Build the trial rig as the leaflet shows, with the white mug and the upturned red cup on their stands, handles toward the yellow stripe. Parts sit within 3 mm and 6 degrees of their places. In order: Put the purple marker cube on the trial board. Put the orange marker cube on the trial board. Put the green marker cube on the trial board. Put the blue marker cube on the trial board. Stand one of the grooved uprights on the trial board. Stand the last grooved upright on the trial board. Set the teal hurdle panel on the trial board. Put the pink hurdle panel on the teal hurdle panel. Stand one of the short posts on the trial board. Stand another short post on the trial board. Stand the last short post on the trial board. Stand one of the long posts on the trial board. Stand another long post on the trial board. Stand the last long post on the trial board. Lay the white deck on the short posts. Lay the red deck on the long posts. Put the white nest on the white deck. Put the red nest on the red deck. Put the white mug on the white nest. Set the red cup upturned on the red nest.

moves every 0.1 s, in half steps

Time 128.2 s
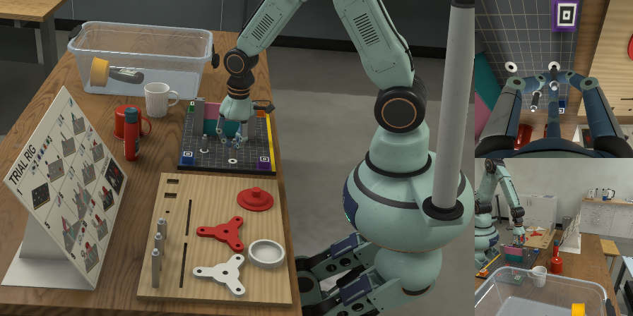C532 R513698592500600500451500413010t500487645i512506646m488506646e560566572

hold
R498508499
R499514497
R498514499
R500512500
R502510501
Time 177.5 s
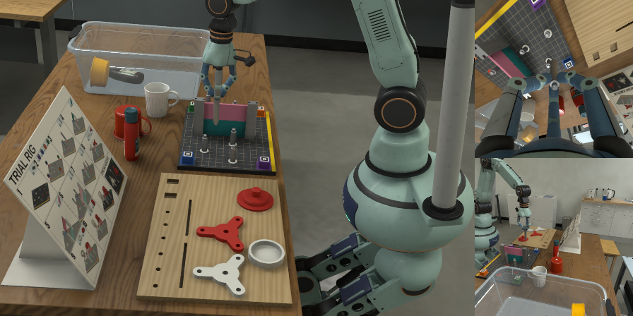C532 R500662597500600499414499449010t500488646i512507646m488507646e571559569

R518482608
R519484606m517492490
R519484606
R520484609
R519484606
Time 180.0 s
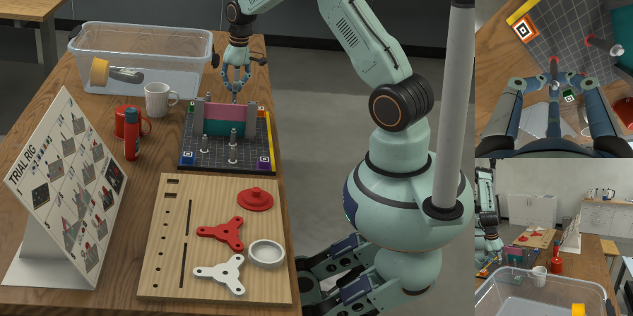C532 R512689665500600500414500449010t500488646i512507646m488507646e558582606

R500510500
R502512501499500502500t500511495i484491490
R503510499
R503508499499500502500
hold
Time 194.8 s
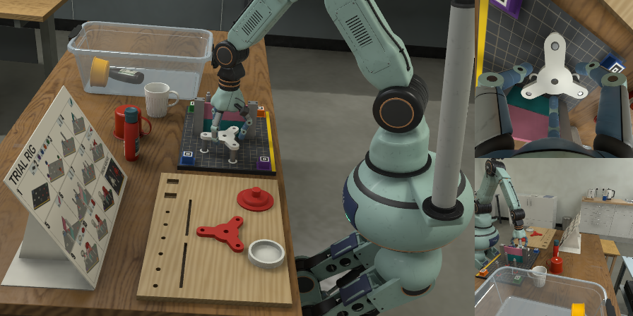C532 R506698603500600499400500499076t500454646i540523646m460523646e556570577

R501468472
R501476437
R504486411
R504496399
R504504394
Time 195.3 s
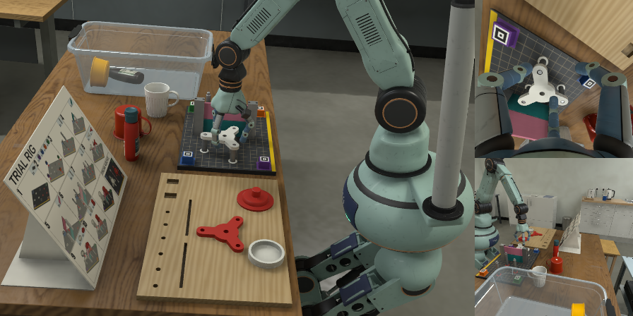C532 R507693586500600500400500499076t500454646i540523646m460523646e561565569

R503508396
R505510397
R505510397
R504510394
R503510396
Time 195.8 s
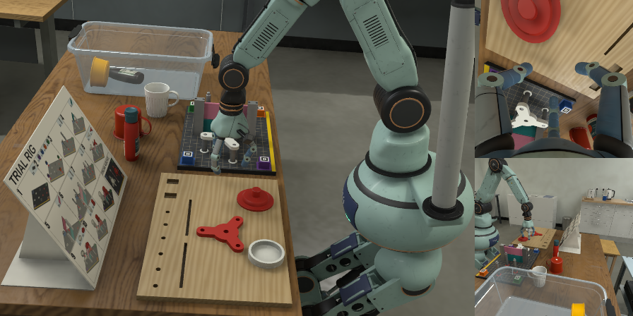C532 R508695557499600500400499499076t500454646i540523646m460523646e561564558

R503510396
R504510394
R504510394
R505510397
R505514397
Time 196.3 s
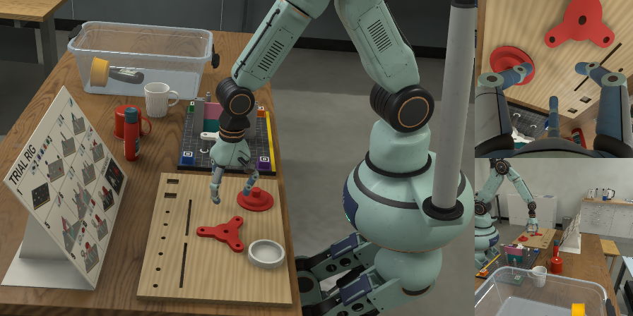C532 R509698529499600500400499499076t500454646i540523646m460523646e559566547

R504518402499502502500
R504520418
R502520440
R501518461
R499514478
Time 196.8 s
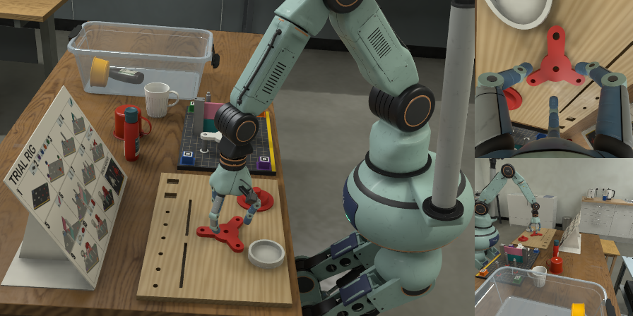C532 R510703509499600500400499500076t500454646i540523646m460523646e555571537

R501512491
R501508498
R500504500
R500502500
hold
hold
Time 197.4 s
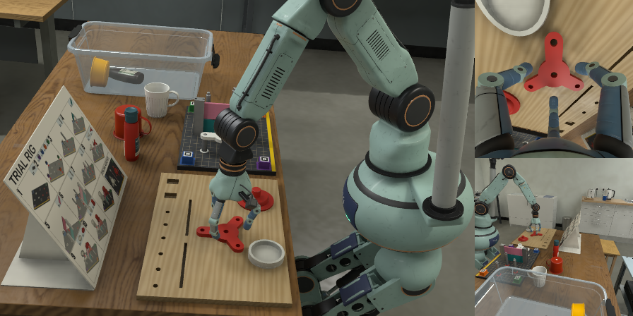C532 R510705508499600499400499500076t500454646i540523646m460523646e554573536

hold
R500514500501498498500
R500526500
R500524500
R500516500
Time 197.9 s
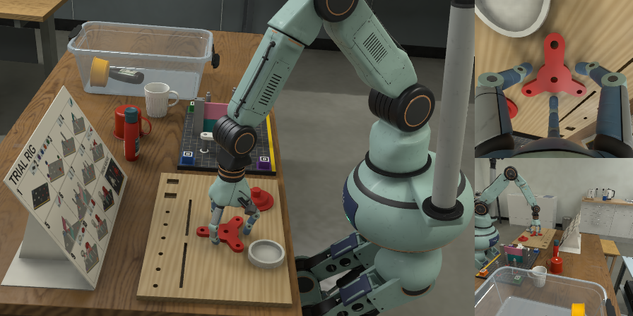C532 R510709508500600500400500499076t500454646i540523646m460523646e551575535

hold
hold
hold
R500500500t500505500i496498500m504498500
hold
Ri496498500
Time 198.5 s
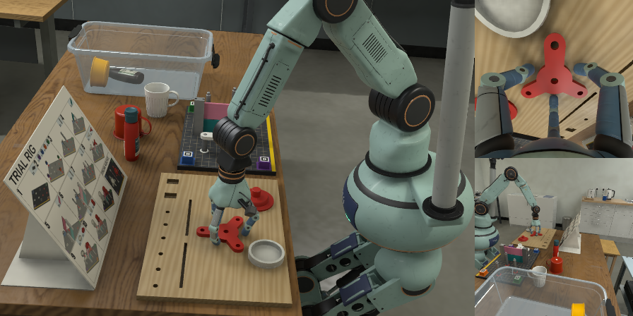C532 R510710508499600500400499499069t500458646i537521646m463521646e551576535

Rt500505500i496498500m504498500
Rt500505500i496498500m504498500
Ri496498500
Rt500505500i496498500m504498500
Rt500505500i496498500
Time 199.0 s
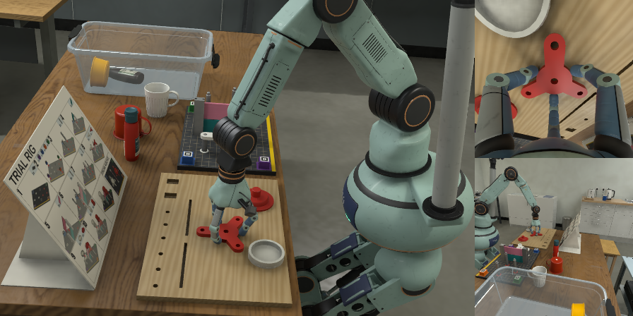C532 R510710508499600500400499499058t500464646i533519647m467519646e551576535

Ri496498500m504498500
Rt500502500m502499500
Rt500507498i490494497m509495498
Rt500512496i484490494m515491495
R499498502t500513496i483490494m517490495
R499484509
R500468523
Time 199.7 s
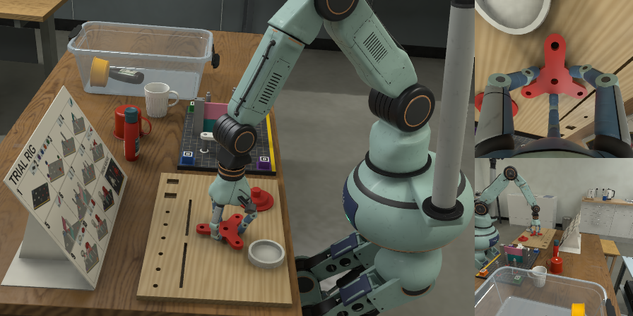C532 R510707509499600499400499499054t500466646i531518646m469518646e552575536

R500460554
R497460581
R497464597
R497468604
R496470608
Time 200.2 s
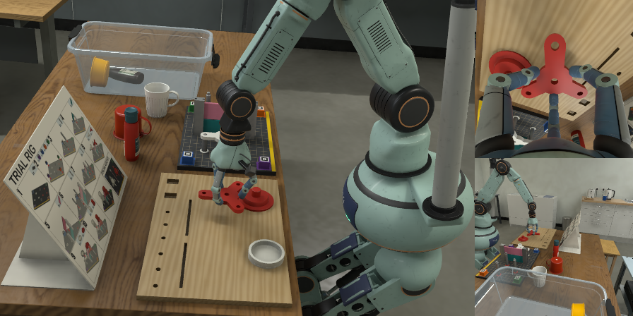C532 R509697533499600499400499499054t500466646i531518646m469518646e559566548

R495472610
R497476607
R495476607
R495474607
R496474608
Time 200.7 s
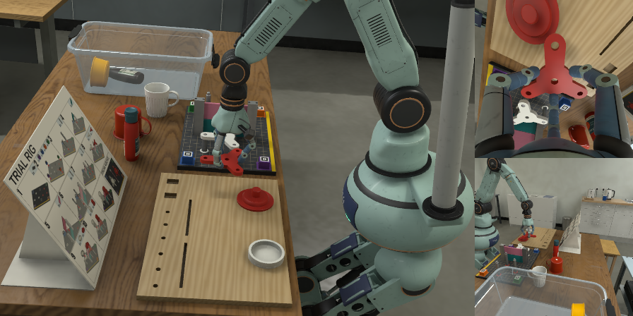C532 R508690562499600499400499499054t500466646i531518646m469518646e564562559

R496474608
R496474606
R496476606
R495476607
R496476608
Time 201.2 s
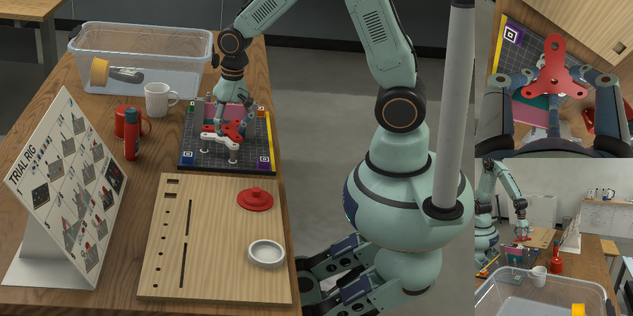C532 R508683591499600499400499499054t500466646i531518646m469518646e566561568

R495474607
R495474607
R496474608
R496476608
R495476607
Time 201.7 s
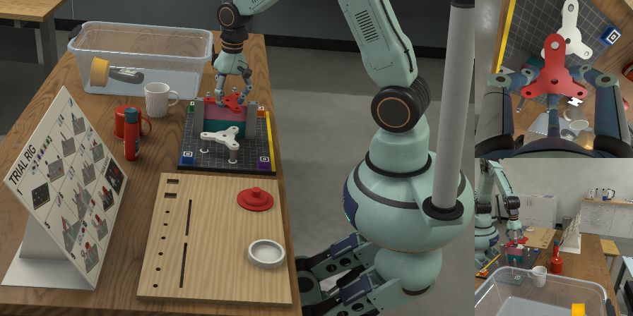C532 R507676621500600499400500499054t500466646i531518646m469518646e565564578

R496478606
R497482607
R497496607
R496510601
R496528571
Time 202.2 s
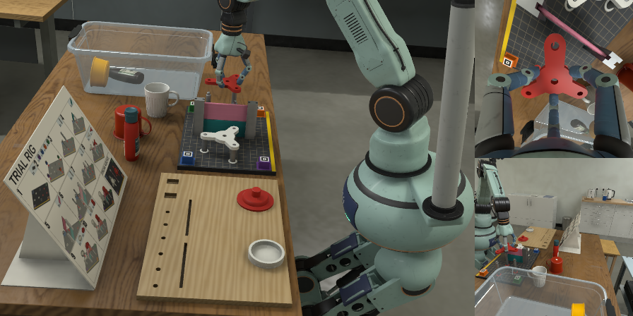C532 R506675649500600499400500499054t500466646i531518646m469518646e560572593

R497540543m517492494
R498536518
R500524504
R500514500
R500508500
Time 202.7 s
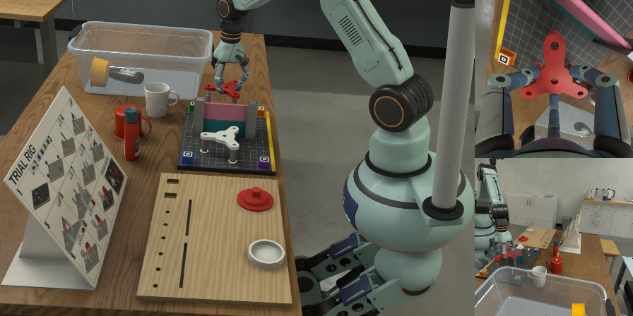C532 R506682653500600500400500499054t500466646i531518646m469518646e558577598

hold
hold
hold
R501506498500502500500
R501512498
R501512498
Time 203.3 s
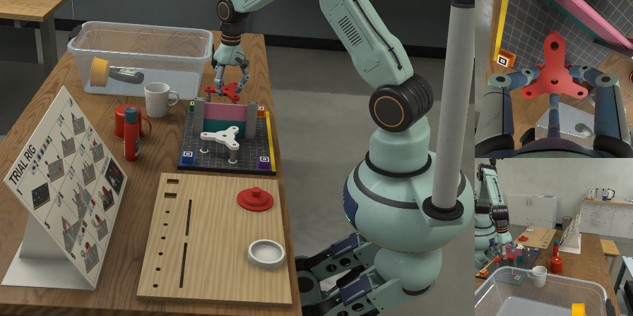C532 R506684652500600500400500500054t500466646i531518646m469518646e557578598

R500510500
R500510500
R500512500
R500510500502500501500
R500508500
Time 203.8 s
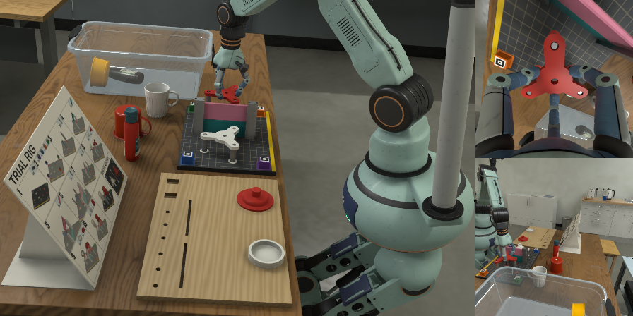C532 R506687652500600501400500500054t500466646i531518646m469518646e556579599

Rm516491494
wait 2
Rt500506498i491496498m508495498
Rt500501500i499500500m500500501
Rt500498500i502501500m498501500
Rt500496500i504502500m497502500
Rt500489500i509505500m491505500
Rt500478500i518511500m481511500
Rt500482500i514509500m485509500
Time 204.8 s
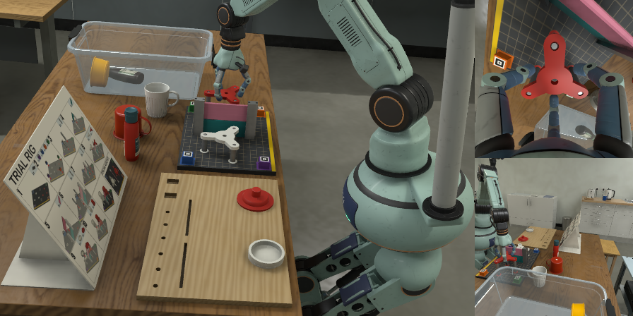C532 R506687652499600501400499500076t500454647i540523647m460523647e556579599

Rm490505500
hold
Ri501500500
hold
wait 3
R501490498
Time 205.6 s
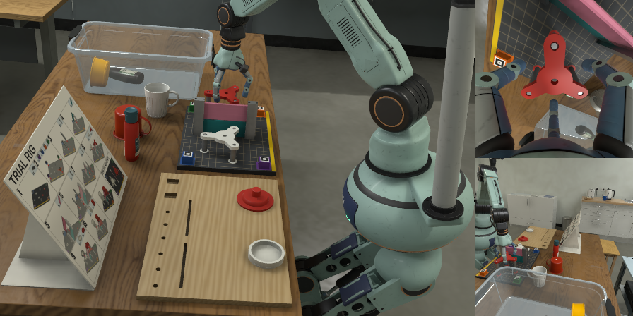C532 R506687652499600501400499500098t500443646i549528647m450528647e556579599

R501470498
R503454483
R507444455
R510452426500496500500
R516474406500494500500
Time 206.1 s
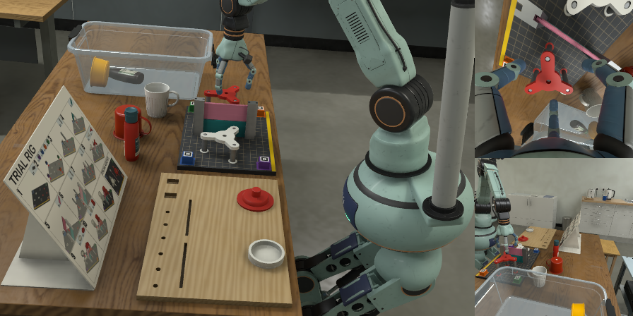C532 R508676641499600501400499498098t500443646i549528647m450528647e561570591

R519496397498492499500
R519508394498490499500
R518514396498488499500
R518516396498488499500
R518516396498488499500
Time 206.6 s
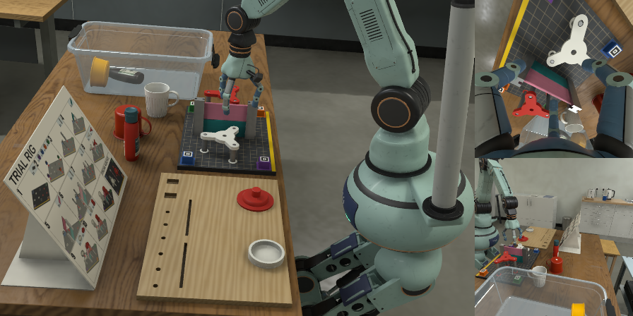C532 R513678612499600501401499488098t500443646i549528647m450528647e568562576

R518516396498490499500
R519516397498490499500
R519516394498488499500
R518516396497488501500
R517516397497490501500
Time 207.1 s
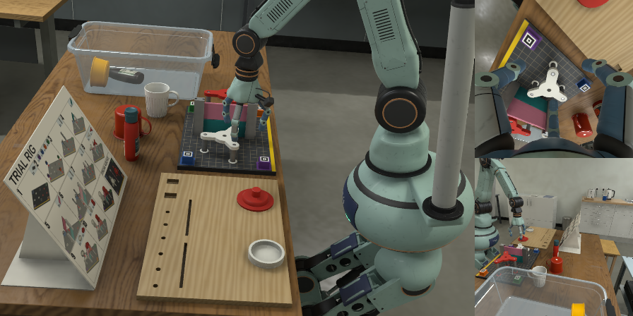C532 R517683584499600501403499478098t500443646i549528647m450528647e574558566

R518516396498490499500
R518516396498488499500
R518516396497488501500
R518516396497490501500
R518518396498490499500
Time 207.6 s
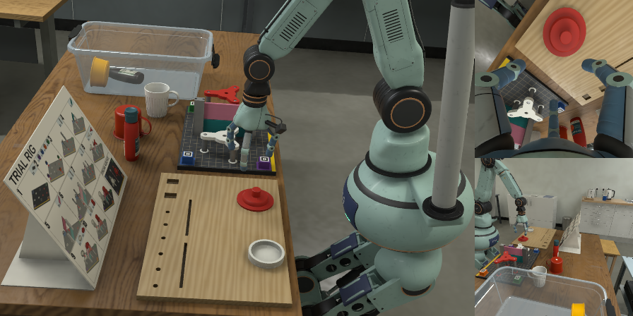C532 R522687555499600501405499468098t500443646i549528647m450528647e576556559

R519518394498488499500
R518518396498488499500
R516516395497488501500
R516516395497490501500
R518518396498490499500
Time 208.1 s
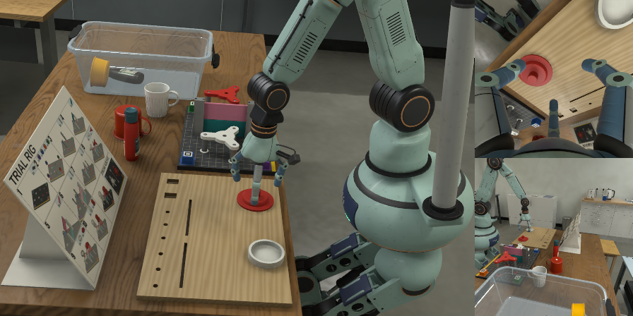C532 R527692527499600501409499458098t500443646i549528647m450528647e572558550

R518518396497488498500
R516518395496488500500
R515520396497490501500
R517524397498492499500
R514526412498494499500
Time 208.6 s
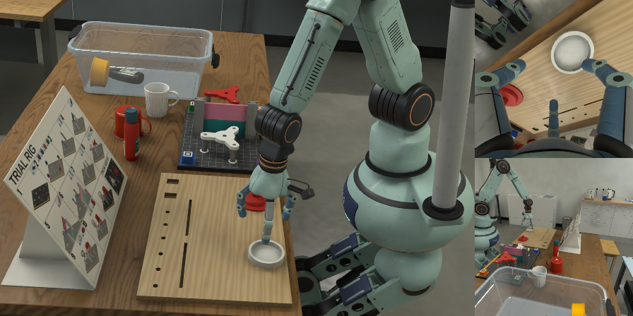C532 R532697499499600500413499450098t500443646i549528647m450528647e567563537

R512528432
R505524458
R502518478
R501512491
R500508496
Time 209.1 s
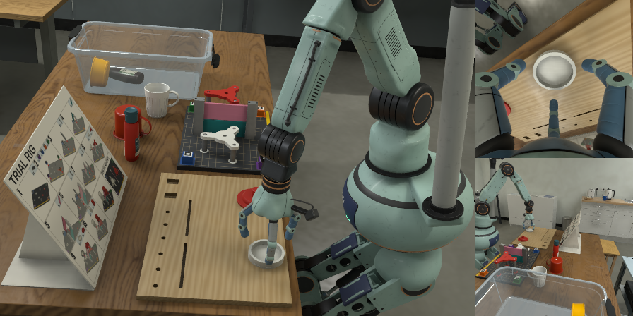C532 R533702491499600499414499449098t500443646i549528647m450528647e564568529

hold
R500502500
hold
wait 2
R500512500
R500524500
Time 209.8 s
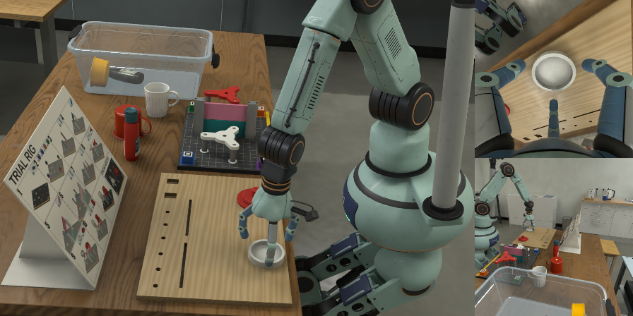C532 R533704491499600499414499449098t500443646i549528647m450528647e563569528

R499526502
R499522502
R502516501
R500512500
hold
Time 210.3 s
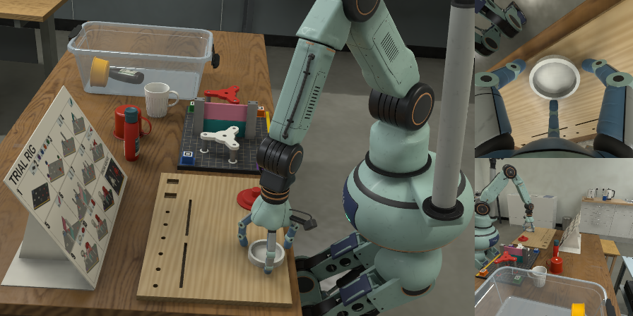C532 R533709491499600499414499449098t500443646i549528647m450528647e560572526

R500500500
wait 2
Rt500505500i496498500m504498500
hold
Ri496498500
Rt500502500i496498500m504498500
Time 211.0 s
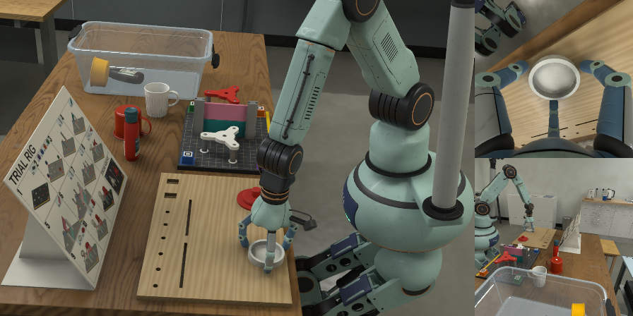C532 R533709491499600499414499449090t500447646i546527647m454526647e560572526

Rt500502500i496498500m504498500
Rt500504500i496497500m504498500
Rt500505500i496497500m504498500
Rt500505500i496497500m504498500
Rt500505500i496498500m504498500
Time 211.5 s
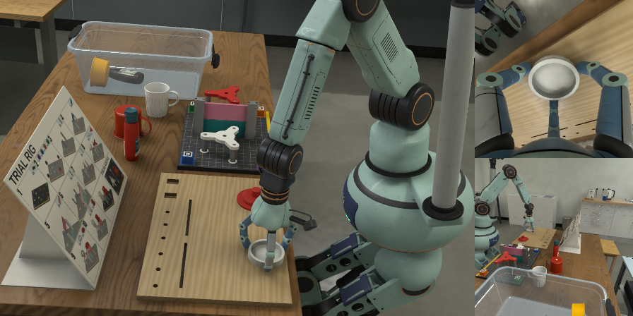C532 R533709491499600499414499449079t500453647i541524647m459524647e560572526

Rt500500501i500501500m504497500
Rt500504500i494497499m506496499
Rt500510499i487492498m513493498
R500498500t500515497i480489496m518490496
R500490500i481489496
R501478503
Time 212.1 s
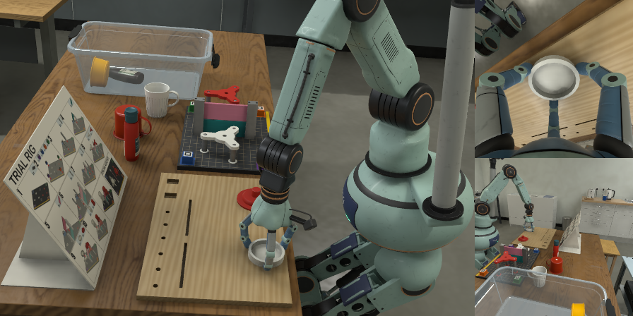C532 R533708491499600499414499449076t500455647i540523646m460523647e560571526

R496468518i482489496
R490462539
R484466568
R477472590
R476478600
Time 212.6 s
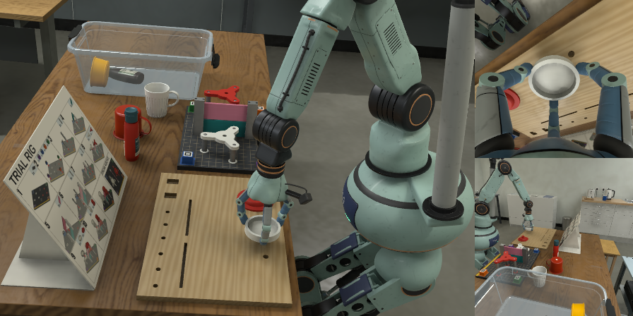C532 R530700505499600499414499449075t500455647i540523646m461523647e565565537

R475482602
R473484604
R473484604
R475484605
R475486605
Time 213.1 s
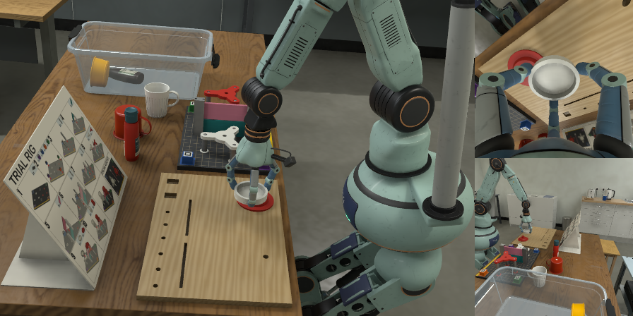C532 R523695533499600498414499449075t500455647i540523646m461523647e568560551

R473486604
R473486604
R472484605
R474486606i483488496m518492496
R473486608
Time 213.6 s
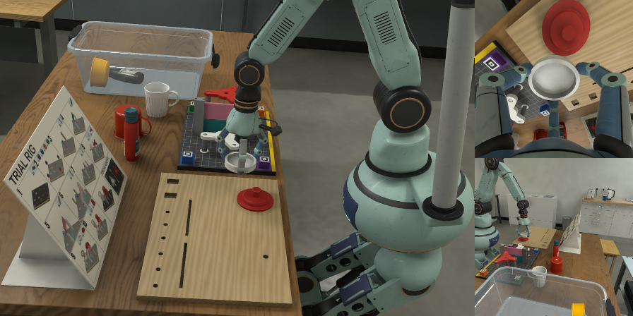C532 R516691561499600499414499449075t500455647i540523646m461523647e569560560

R473486608
R472486605
R473488604
R473490604
R476496600
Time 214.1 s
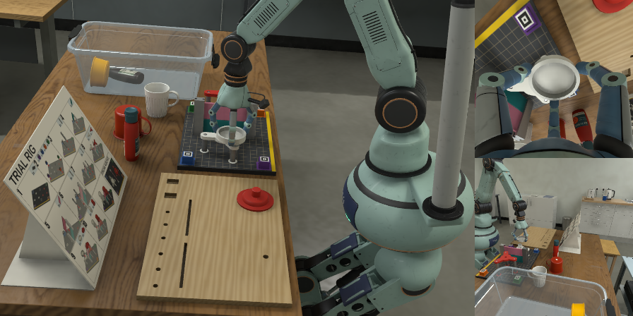C532 R510687589500600499414499449075t500455647i541523646m461523647e565562569

R480504582
R485512559
R491516534i482490496m516490496
R496516514
R500512504
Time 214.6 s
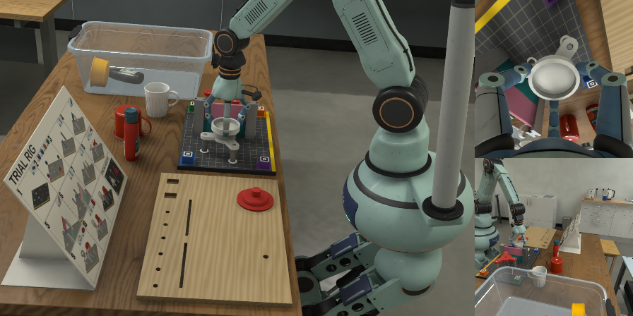C532 R506690603500600499414500449075t500455647i541523646m461523647e560566575

R500506500
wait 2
R500500500
hold
R500502500
R500508500
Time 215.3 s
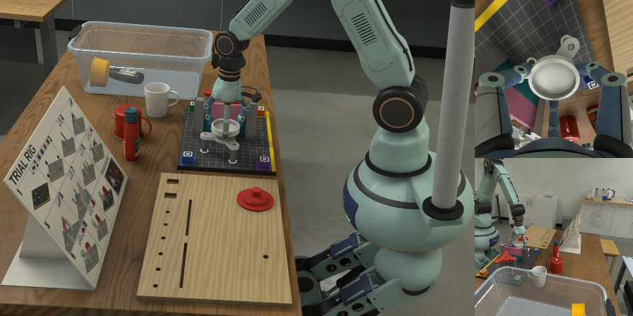C532 R506691603500600500414500449075t500455647i541523646m461523647e560567576

R500514500
R500514500
R500512500
R500510500
R500510500
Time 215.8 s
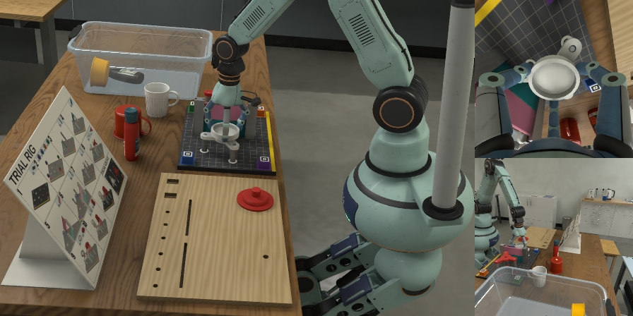C532 R506695603500600500414500449075t500455647i541523646m461523647e558568576

R500508500
R500506500
hold
R500502500
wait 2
Rt500507499i491494499m509496499
Rt500501500i500500501m500500501
Rt500498500i502501500m498501500
Rt500496500i503502500m497502500
Rt500490500i508505500m491505500
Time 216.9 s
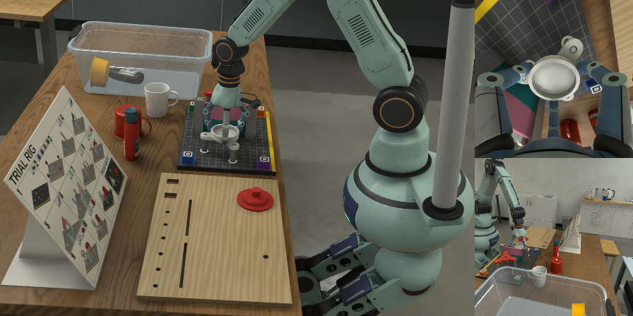C532 R506696603500600500414500449080t500452647i543524647m459524647e557569577

Rt500489500i509505500m490505500
Rt500493500i505503500m493504500
hold
hold
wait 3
R500488500
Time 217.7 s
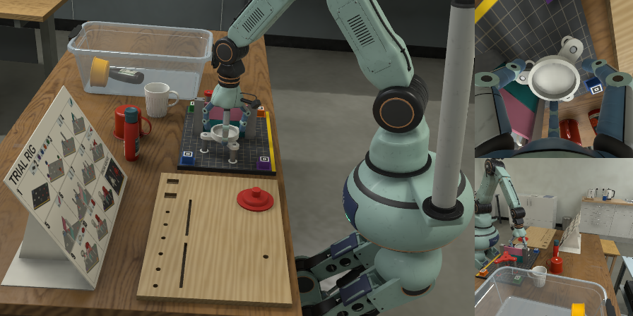C532 R506696603500600500414500449098t500443647i550528647m450529647e557569577

R501470498
R509462477
R521466443
R532476414
R538488401
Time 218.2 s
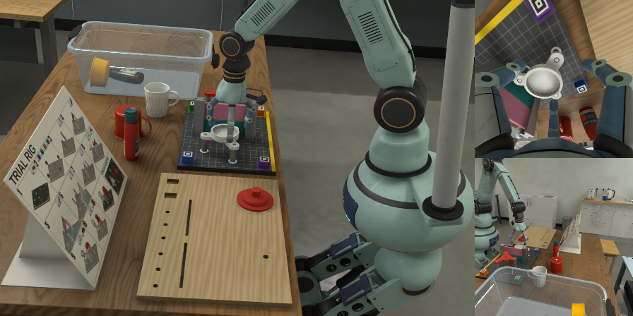C532 R510688593499600500414499449098t500443647i550528647m450529647e565562570

R537498398
R537502398
R540504398
R541506396
R539512399
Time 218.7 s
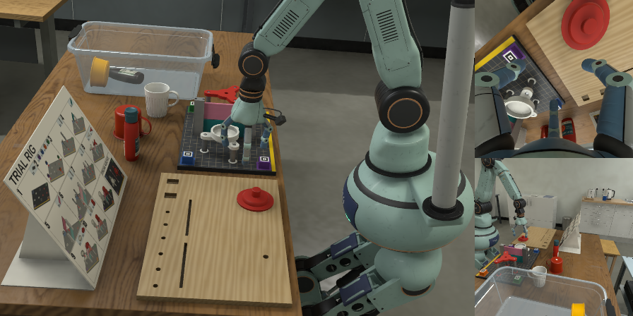C532 R521689565499600501414500449098t500443647i549528647m450529647e574557560

R538518401
R531526416
R523532437
R514532462
R507526481
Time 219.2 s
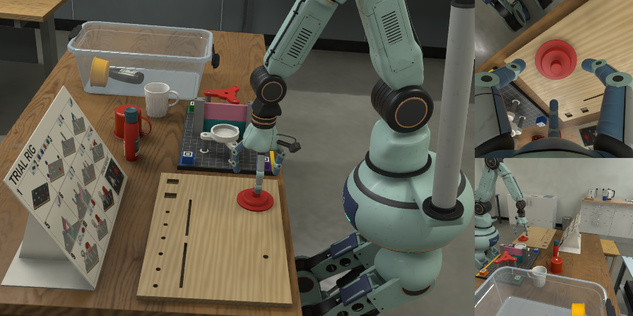C532 R528695545499600500414500449098t500443647i549528647m450529647e571558555

R501518494
R501510498
R500504500
hold
hold
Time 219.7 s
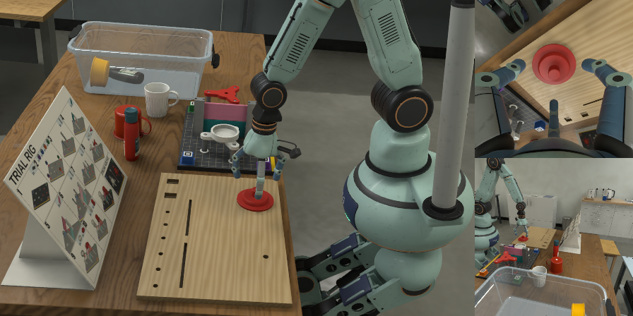C532 R528698544499600499414499449098t500443647i549528647m450529647e569560554

R500514500t500507500i495498500m504497500
R500526500t500513500i490495500m510494500
R500528500i490494500
R500522500t500510500i490494500m510495500
R502516501t500511500i490494500m510494500
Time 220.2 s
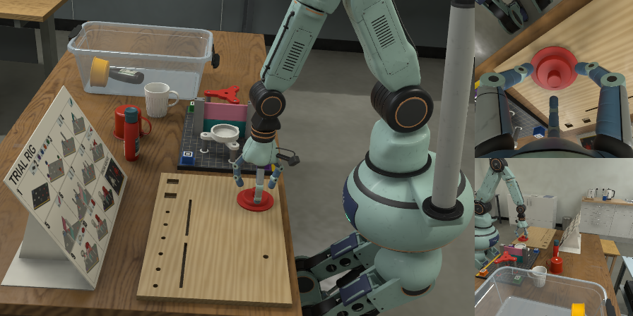C532 R528704544500600499414499449072t500457647i538522647m461523647e564562553

R500510500t500511500i489494500m511494500
R500506500t500512500i489494500m511494500
Rt500502499i498499499m503499499
Rt500506499i492495498m508495498
Rt500502499i498499499m503498499
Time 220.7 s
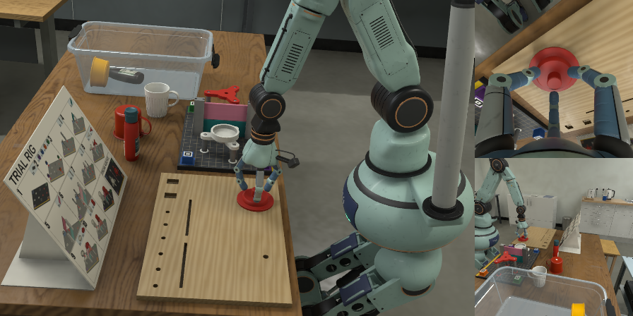C532 R528705544499600499414499449047t500468646i527516646m473516646e563563553

Rt500508499i491495498m509495498
Rt500502501i499499501m501499501
Rt500503499i496497499m504497499
Rt500503501i498499501m502499501
hold
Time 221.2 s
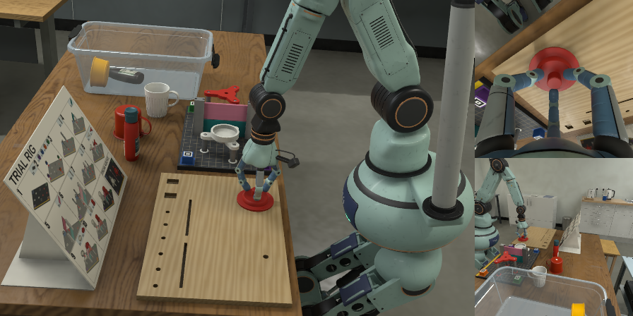C532 R528705544499600499414499449035t500474646i522513646m478513646e563563553

Ri498499501m502499501
Rt500504501i497498501m503498501
Rt500505500i497498500m504498500
Rt500505500i496498500m504498500
Rt500506500i496498500m505497500
